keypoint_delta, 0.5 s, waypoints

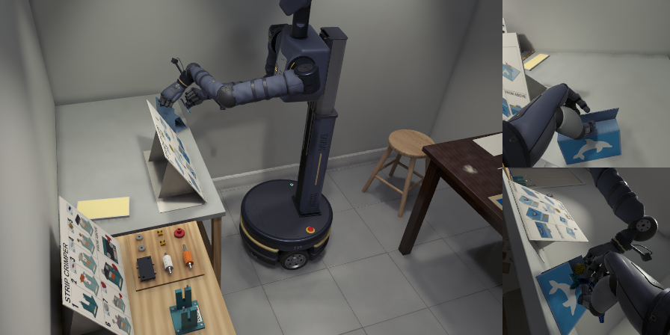R -270 1172 1964, -80 38 -47, 2 -76 -65, 4, tips 17 32 107, 19 58 108, 7 44 68, -10 41 60, -22 40 55. L -362 1129 1914, -37 88 28, 59 -1 81, 9, tips 15 -28 124, 15 -62 126, 7 -43 74, -10 -40 66, -21 -39 60. Base. Camera 1257, 3 62 79, 100 -5 0

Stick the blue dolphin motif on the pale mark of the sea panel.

R471525489515501475518508481t499502499i501495497m500500499r500501499l501500499 L500500500494500492505500507t500491500i501512499m500500499r500500500l500500500 B500500500
